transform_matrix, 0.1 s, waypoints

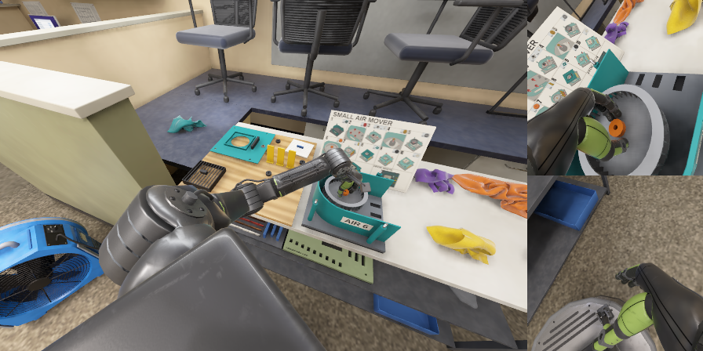R 141 -260 500, 16 70 -69, 54 -65 -53, 96, tips 15 -12 123, 21 106 124, 4 106 125, -13 107 122, -28 104 102. L 596 193 870, 1 0 -100, -98 18 -1, 35, tips 15 -22 125, 24 -72 126, 7 -73 125, -10 -42 59, -22 -40 54. Base. Head 50 47. Camera 72 61 1424, 44 53 -73, 77 -64 0
right matrix: 0.823 0.544 0.162 0.141 0.292 -0.650 0.702 -0.260 0.488 -0.530 -0.694 0.500; gripper: 0.096; thumb: 0.015 -0.012 0.123; index: 0.021 0.106 0.124; middle: 0.004 0.106 0.125; ring: -0.013 0.107 0.122; little: -0.028 0.104 0.102
left matrix: -0.184 -0.983 0.013 0.596 -0.983 0.184 -0.003 0.193 0.001 -0.013 -1.000 0.870; gripper: 0.035; thumb: 0.015 -0.022 0.125; index: 0.024 -0.072 0.126; middle: 0.007 -0.073 0.125; ring: -0.010 -0.042 0.059; little: -0.022 -0.040 0.054
base: 0.000 0.000 0.000
head: 0.877 0.813

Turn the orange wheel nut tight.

right matrix: 0.822 0.545 0.163 0.141 0.292 -0.650 0.701 -0.259 0.489 -0.529 -0.694 0.501
left matrix: -0.184 -0.983 0.013 0.599 -0.983 0.184 -0.003 0.188 0.001 -0.013 -1.000 0.872; gripper: 0.034; index: 0.024 -0.071 0.126; middle: 0.007 -0.071 0.125; ring: -0.010 -0.040 0.065; little: -0.021 -0.039 0.058
head: 0.866 0.812
